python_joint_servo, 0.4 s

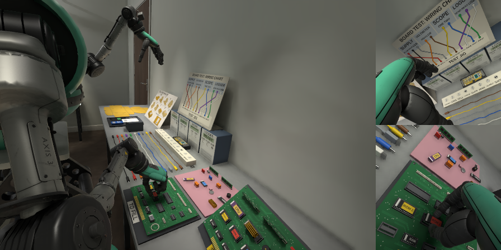R joints 5 47 -57 128 -10 -78 76, 307 -131 33, -1 -2 -100, 99 -13 -1, 4, tips 15 33 124, 15 61 125, 6 44 73, -10 40 65, -21 39 58. L joints 73 54 -28 114 67 -111 38, 450 264 498, 0 0 -100, -100 0 0, 96, tips 15 12 123, 21 -106 124, 4 -106 125, -13 -107 122, -28 -104 102. Torso joints 342. Base. Camera 79 -610 478, 56 77 -31, 82 -57 9
right.servo_j([0.090, 0.813, -0.989, 2.227, -0.166, -1.363, 1.322])
right.gripper.move(0.004)
right.move_thumb(0.015, 0.033, 0.124)
right.move_index(0.015, 0.061, 0.125)
right.move_middle(0.006, 0.044, 0.073)
right.move_ring(-0.010, 0.040, 0.065)
right.move_little(-0.021, 0.039, 0.058)
left.servo_j([1.277, 0.942, -0.485, 1.983, 1.161, -1.943, 0.667])
left.gripper.move(0.096)
left.move_thumb(0.015, 0.012, 0.123)
left.move_index(0.021, -0.106, 0.124)
left.move_middle(0.004, -0.106, 0.125)
left.move_ring(-0.013, -0.107, 0.122)
left.move_little(-0.028, -0.104, 0.102)
torso.move(0.342)
base.move(0.000, 0.000, 0.000)

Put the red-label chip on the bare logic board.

right.servo_j([0.086, 0.812, -0.991, 2.213, -0.172, -1.350, 1.327])
right.gripper.move(0.002)
right.move_thumb(0.015, 0.034, 0.124)
right.move_index(0.016, 0.059, 0.125)
right.move_middle(0.006, 0.043, 0.073)
